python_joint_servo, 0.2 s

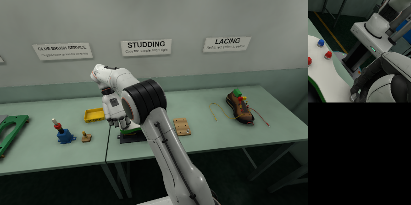R joints -22 42 69 -48 134 135, 556 188 142, 0 -1 -100, -95 -31 0, 0, tips 15 57 175, 34 79 178, 9 72 176, -14 61 80, -31 59 73. Torso joints 538. Base. Camera 24 139 761, 73 -17 -67, -22 -97 0
arm.servo_j([-0.389, 0.732, 1.205, -0.830, 2.340, 2.349])
arm.gripper.move(0.000)
arm.move_thumb(0.015, 0.057, 0.175)
arm.move_index(0.034, 0.079, 0.178)
arm.move_middle(0.009, 0.072, 0.176)
arm.move_ring(-0.014, 0.061, 0.080)
arm.move_little(-0.031, 0.059, 0.073)
torso.move(0.538)
base.move(0.000, 0.000, 0.000)

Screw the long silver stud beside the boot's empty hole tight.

arm.servo_j([-0.385, 0.731, 1.209, -0.816, 2.337, 2.357])
arm.move_thumb(0.025, 0.075, 0.169)
arm.move_index(0.031, 0.068, 0.174)
arm.move_middle(0.008, 0.065, 0.172)
arm.move_little(-0.030, 0.059, 0.073)
